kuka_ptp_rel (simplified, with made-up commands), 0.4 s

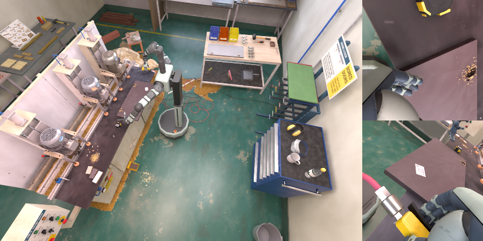R joints 119 41 -8 78 -28 -63 -95, 416 -369 118, -27 2 -96, 9 100 0, 27, tips 12 20 104, 16 60 105, 3 58 104, -11 58 103. L joints 124 69 -8 80 -26 -49 75, 444 422 125, 49 -87 -5, 3 -4 100, 81, tips 13 11 103, 18 -89 104, 3 -90 106, -10 -90 102. Torso joints 823. Base. Camera -461 1303 1803, 12 -48 -87, -98 -21 -2

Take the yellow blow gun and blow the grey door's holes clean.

R: PTP_REL {A1 -2.59, A2 0.75, A3 1.64, A4 -2.67, A5 -0.44, A6 -0.02, A7 -0.50}
R: GRIP(11.3)
L: PTP_REL {A1 0.12, A2 -0.08, A3 -0.10, A4 0.11, A5 0.03, A6 0.09, A7 0.02}
